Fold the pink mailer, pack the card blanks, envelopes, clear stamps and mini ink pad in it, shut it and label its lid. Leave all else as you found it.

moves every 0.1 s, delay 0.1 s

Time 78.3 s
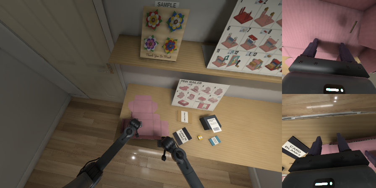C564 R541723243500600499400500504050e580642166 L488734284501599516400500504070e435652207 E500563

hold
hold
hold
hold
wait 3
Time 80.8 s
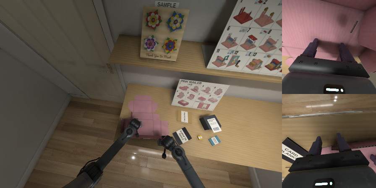C564 R543730245500600500400500503050e581643169 L488734284501599517400500504070e435652207 E500563

hold
hold
R502497513
R504495527
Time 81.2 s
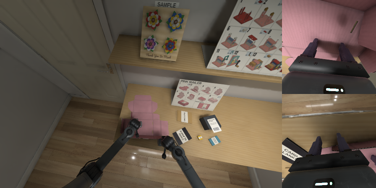C564 R543730245500600500400500503050e581643169 L488734284501598517400500504070e435652207 E500563

R500495534
R494495534
R485495533
R476496530
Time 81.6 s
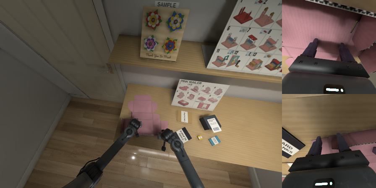C564 R543728258500600500400500503050e574648178 L488734284501598517400500504070e435652207 E500563

R471498523
R469501514
R469502496 L499512499
R475503480
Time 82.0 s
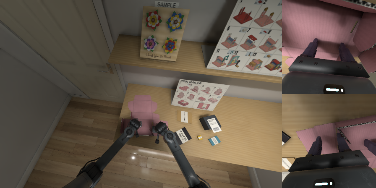C564 R531727268500600500400500503050e569651190 L488734285500599517400500504070e435652207 E500563

R486503481
R497501496
R509498516
R518496532
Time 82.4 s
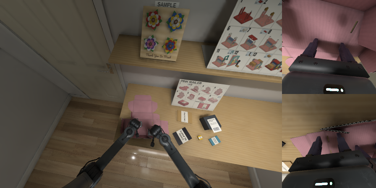C564 R524728263500600500400500503050e571650189 L488734285500599517400500504070e435652207 E500563

R521494539
R520494541
R515497546500500502500
R513503550500500503500
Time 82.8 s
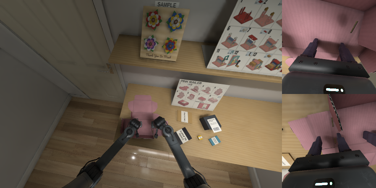C564 R532726279500600500400500503050e565652198 L488734285501599517400500504070e435652207 E500563

R518513545500500504500
R524520536500500504500
R516519519
R505514507501500501500
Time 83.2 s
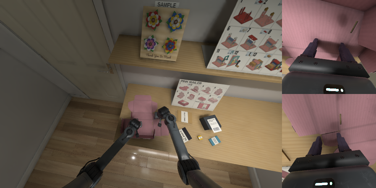C564 R539731299494600499400494503050e560651215 L488734285501599517400500504070e435652207 E500563

R498509499
R496504499
R490503499
R484503500
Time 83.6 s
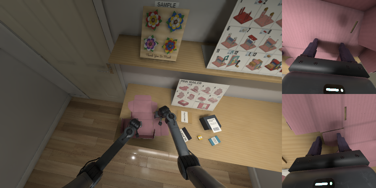C564 R540735301494600500400494503051e561650218 L488734285500599517400500504070e435652207 E500563

R486502499
hold
R492500498
R492498498
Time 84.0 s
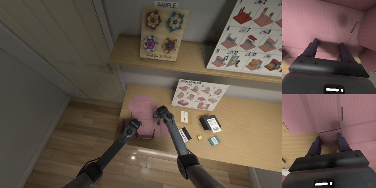C564 R538735301495600500400495504053e560650218 L488734285500599517400500503070e435652207 E500563

R491496498
R491496498
R491495498
R491495498
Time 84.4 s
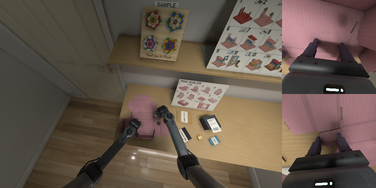C564 R538734301495600500400495503052e560650218 L488734285500599517400500503070e435652207 E500563

R490494498
R489494498
R489494498
R489494498
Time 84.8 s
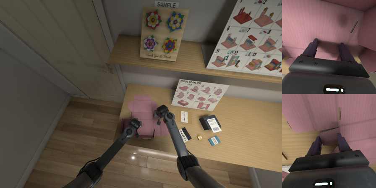C564 R537731301495600500400495503052e560650217 L488734285500599517400500503070e435652207 E500563

R489497498
hold
hold
R488497498
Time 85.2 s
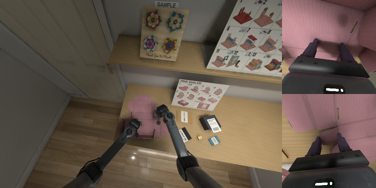C564 R537729301495600500400495503052e559650217 L488734285500599517400500503070e435652207 E500563

R486493498
R483491498
R482491498
R479491498
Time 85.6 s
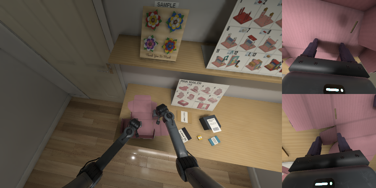C564 R535725301495600500400495504052e558650216 L488734285500599517400500503070e435652207 E500563

R482490499
R480490499
R477492500
R474497500
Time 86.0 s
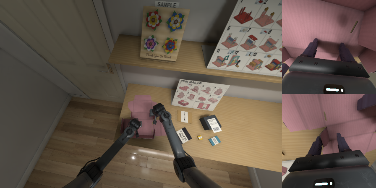C564 R526721301493600500400493503050e555650216 L488734285500599517400500503070e435652207 E500563

R473503501
R475511501
R479518501
R486521499
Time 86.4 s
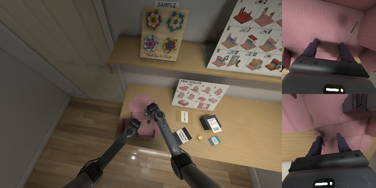C564 R514722301493600500400493503050e552649220 L488734285500599517400500503070e435652207 E500563

R491522499
R495522499
R497520500
R499512499
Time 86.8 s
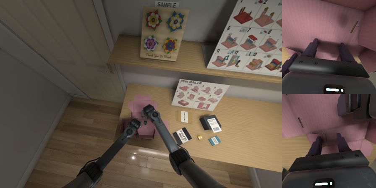C564 R509732301493600500400493503050e550648224 L488734285500599517400500503070e435652207 E500563

R500506499
R504489495
R510469488
R519462477
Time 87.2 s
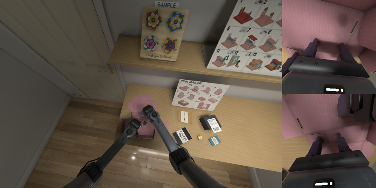C564 R509731301494600500400494503050e550648223 L488734285500599517400500503070e435652207 E500563

R526470468
R536488470
R545503477
R551510483
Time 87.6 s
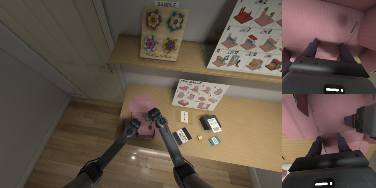C564 R520719290493600500400493503050e555652206 L488734285500598517400500503070e435652207 E500563

R551513487
R551514491e511500490
R551515494e511500496
R551520496
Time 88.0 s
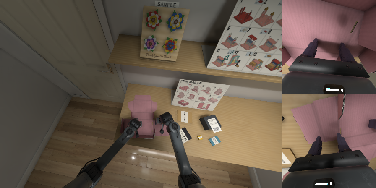C564 R542724284493600500400493503050e559652197 L488734285500598517400500503070e435652207 E500563

R543523497
R526519499
R508514500
R497509500
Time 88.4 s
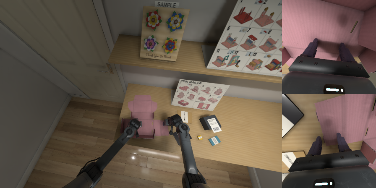C564 R559733283493600500400493503050e564652198 L488734285500599517400500503070e435652207 E500563

R495505499
R489503500
R483503500
R485502499
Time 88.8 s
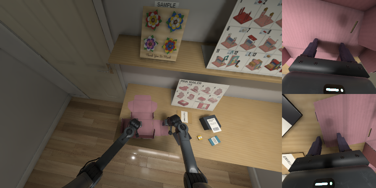C564 R558735283494600500400494503052e565652199 L488734285500599517400500503070e435652207 E500563

hold
R489500499
R489499499
R489498499
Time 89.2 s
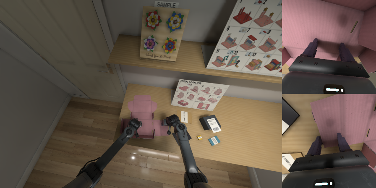C564 R557735283495600500400495504053e566652199 L488734285500599517400500503070e435652207 E500563

R489498499
R489497499
R488497499
R488496499
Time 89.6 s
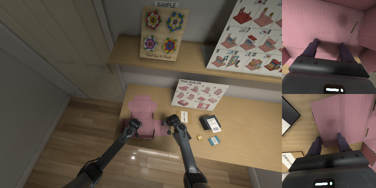C564 R557734283495600500400495504053e565652198 L488734285500599517400500503070e435652207 E500563

R488496499
R488496499
R487495499
R486495499
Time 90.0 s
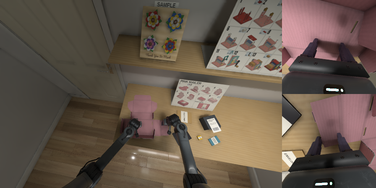C564 R557731283496600500400496504053e565652198 L488734285500599517400500503070e435652207 E500563

R486495499
hold
hold
R488502499
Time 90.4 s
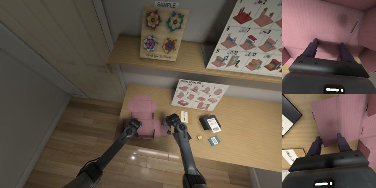C564 R556729283496600500400496504053e564652197 L488734285500599517400500503070e435652207 E500563

hold
R487501499
R486498499
R483495499
R481492499
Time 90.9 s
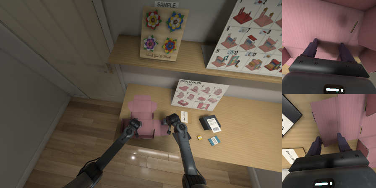C564 R555728283496600500400496504053e563652197 L488734285500599517400500503070e435652207 E500563

R479492499500499503507
R476492499
R473493499
R469495499
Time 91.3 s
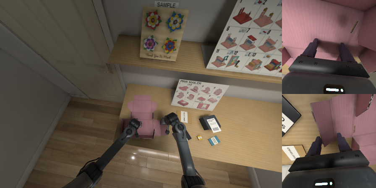C564 R551722283497600500400497504053e562652196 L488734285500599517400500503070e435652207 E500563

R466498499
R464505499
R465513499
R470522499
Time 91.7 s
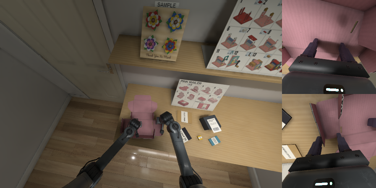C564 R538718284497600500400497504050e560652197 L488734285500599517400500503070e435652207 E500563

R479529499
R491531499
R491524500
R491520499
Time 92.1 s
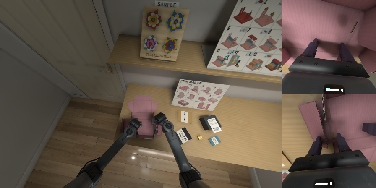C564 R530728284494600500400494503050e561652201 L488734285500599517400500503070e435652207 E500563

R495518499
R498511499
R500502499
R501487499
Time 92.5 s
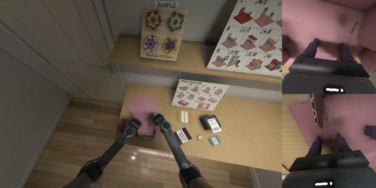C564 R528734284494600500400494503051e561652204 L488734285500599517400500503070e435652207 E500563

R503472499
R507466498500500501500
R512467499
R520471499
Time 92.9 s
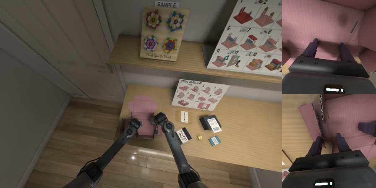C564 R530722284493600500400493503050e559652199 L488734285500598517400500503070e435652207 E500563

R524475499
R517485499
hold
hold
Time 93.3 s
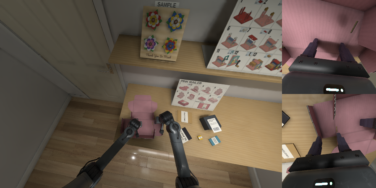C564 R537713284493600500400493503050e555652195 L488734285500598517400500503070e435652207 E500563

hold
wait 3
R501501499
hold
hold
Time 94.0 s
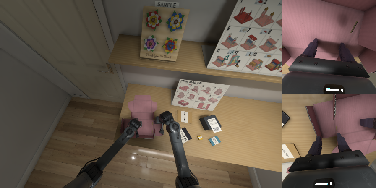C564 R537713284493600500400493503050e555652196 L488734285500598517400500503070e435652207 E500563

hold
R502498517497500496490
R501497534494499493500
R493501538492499495500
R483509528490500498500
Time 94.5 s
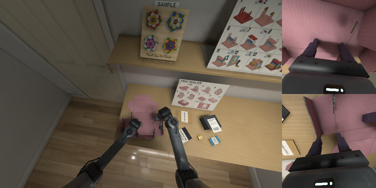C564 R537713291498600496400498503050e556652206 L488734285500598517400500503070e435652207 E500563

R478511526490500500500
R480512525491500501500
R488518515495500500500
R496525504498500500500
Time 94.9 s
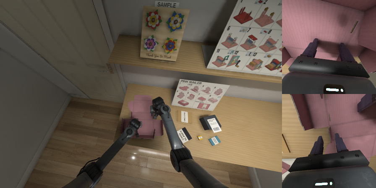C564 R529717303499598481400500503040e551646228 L488734285500598517400500503070e435652207 E500563

R501529499
R501526500
R501516499
hold
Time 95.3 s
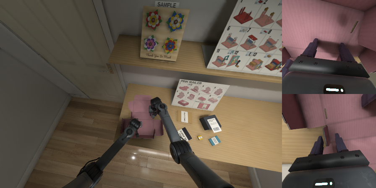C564 R527729305500598478400500502040e551644235 L488734285500599517400500503070e435652207 E500563

hold
R501501499500500500497
hold
R501500500
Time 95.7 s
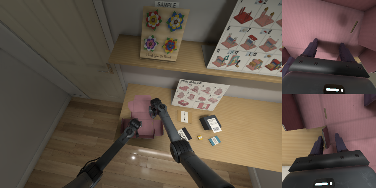C564 R527730305499598479400500503040e551644236 L488734285500598517400500503070e435652207 E500563

hold
hold
R501500499500500500497
hold
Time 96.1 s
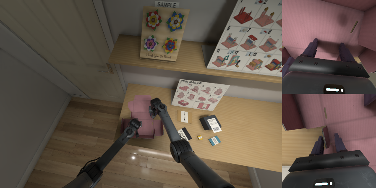C564 R527730305499598479400500503034e551644236 L488734285500598517400500503070e435652207 E500563

R501500499500500500497
hold
R501501500500500500497
hold
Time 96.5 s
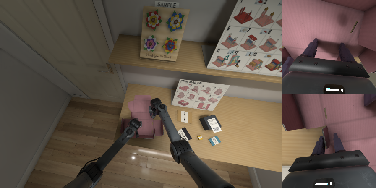C564 R527730305499598479400500503028e551644236 L488734285500598517400500503070e435652207 E500563

R501500500500500500497
hold
R501500499500500500497
hold
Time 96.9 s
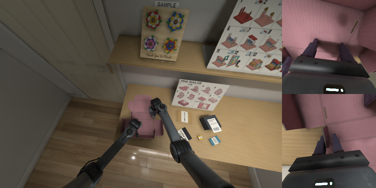C564 R527730305499598479400500503022e551644236 L488734285500598517400500503070e435652207 E500563

R501500499500500499497
hold
R501500500500500500497
hold
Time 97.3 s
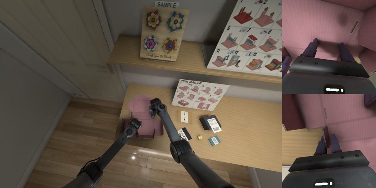C564 R528730305500598479400500503016e551644236 L488734285500598517400500503070e435652207 E500563

R500500499500500500497
hold
R501500499500500500497
hold
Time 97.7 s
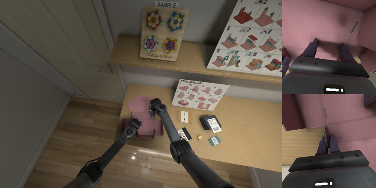C564 R527730305500598479400500503010e551644235 L488734285500598517400500503070e435652207 E500563

R501501500500500500497
hold
hold
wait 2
R500495494508500500500
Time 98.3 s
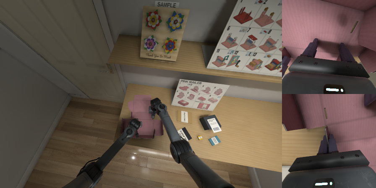C564 R528730305500598479400500503007e551644235 L488734285500598517400500503070e435652207 E500563

R500490487516500500500
R500489480518499499500
R500492479518499499500
R499496477518500500500
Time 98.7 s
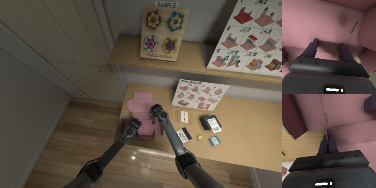C564 R528726300501600502400501503008e558650219 L488734285500598517400500503070e435652207 E500563

R499499476518499500500
R498504476518499499500e553493482
R498509476517499500500
R498514476514499500500
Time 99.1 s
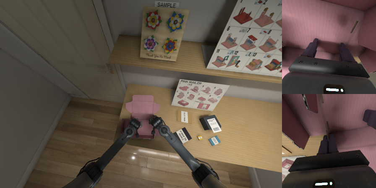C564 R527726291502595531400501504008e578650206 L488734285500599517400500504070e435652207 E500563

R499518477509499500500
R499513485505499500500
R499507492
hold
